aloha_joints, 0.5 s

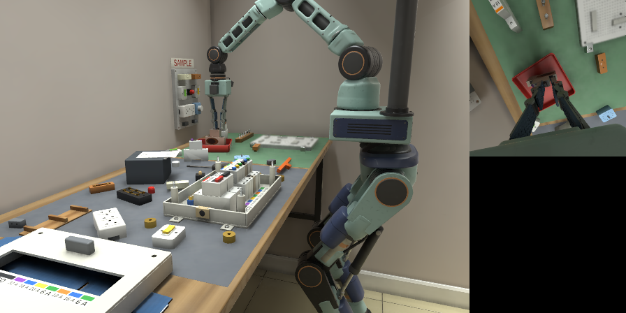R joints 23 43 16 88 -14 51 -92, 576 -111 880, 0 0 -100, -100 0 0, 19. Torso joints 339. Base. Camera -7 1226 1093, 35 -91 -23, -93 -36 -2
[0.394, 0.754, 0.283, 1.533, -0.245, 0.889, -1.598, 0.14, 0.339, 0.000, 0.000, 0.000]

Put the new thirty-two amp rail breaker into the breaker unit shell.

[0.345, 0.690, 0.320, 1.538, -0.245, 0.952, -1.602, 0.14, 0.339, 0.000, 0.000, 0.000]
